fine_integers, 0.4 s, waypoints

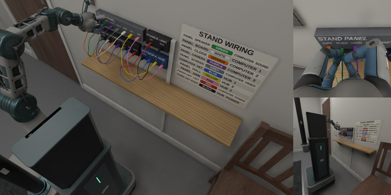R 272 -615 1047, -2 -81 -59, -70 43 -57, 9, tips 0 -14 158, 21 0 125, 0 14 160, -14 0 160. Base. Camera -528 68 1693, 35 -50 -80, -82 -57 0
27241,-61451,104749,9423,-23377,11824,907,0,-1420,15761,2079,0,12472,0,1387,16013,-1393,0,15972,0,0,0

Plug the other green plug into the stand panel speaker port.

27032,-62763,104675,9423,-23377,11824,0,0,-1406,15686,2084,0,12464,0,410,15558,-324,0,15446,0,0,6
